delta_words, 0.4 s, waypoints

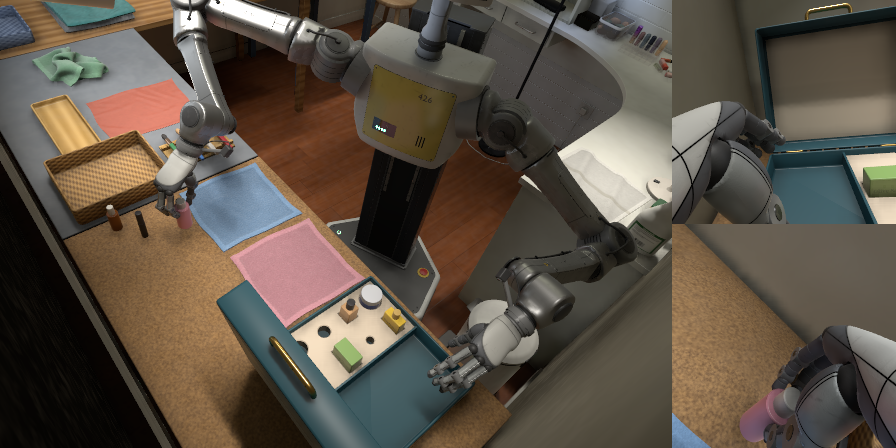R -292 910 795, 0 100 0, -60 0 -80, 30, tips 15 27 134, 26 74 135, 7 74 135, -11 46 60. L 313 864 404, -60 80 2, 48 34 81, 104, tips 9 10 133, 25 -112 135, 6 -113 135, -11 -113 131. Base. Camera 1016, 8 76 65, 99 -11 0

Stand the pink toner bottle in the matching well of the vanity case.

R right 76 up 18 near 69 ccw 12 tipright 1 close 15t501513497i499494499m500492497r500500500 L right 0 tipaway 0 B500500500
